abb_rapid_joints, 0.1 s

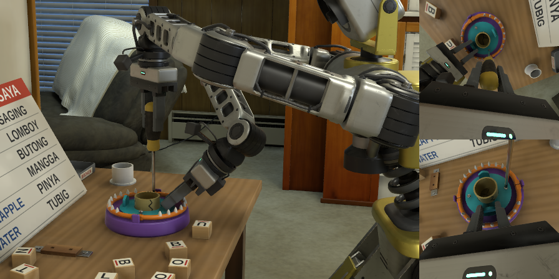R joints 102 3 -118 116 -130 90 132, 428 -11 51, 72 -15 -68, -20 -98 0, 26. L joints 107 -3 -90 63 103 -98 -78, 467 -65 200, 2 2 -100, 58 -82 -1, 31. Torso joints 309. Base. Camera 366 1322 522, -1 -97 -25, -100 1 1
T_ROB_R: MoveAbsJ [102.0,3.4,-118.1,115.8,-129.5,89.8,132.1], vmax, fine, tool0;
T_ROB_R: g_MoveTo 26.4;
T_ROB_L: MoveAbsJ [106.7,-3.3,-89.7,62.8,103.5,-97.7,-78.0], vmax, fine, tool0;
T_ROB_L: g_MoveTo 31.5;
Set_torso [309.1];
Set_base [0.0,0.0,0.0];

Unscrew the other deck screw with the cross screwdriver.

T_ROB_R: MoveAbsJ [101.8,3.4,-118.2,115.6,-129.6,89.5,132.0], vmax, fine, tool0;
T_ROB_R: g_MoveTo 16.4;
T_ROB_L: MoveAbsJ [105.8,-2.6,-88.5,64.0,102.1,-97.6,-99.6], vmax, fine, tool0;
T_ROB_L: g_MoveTo 21.7;
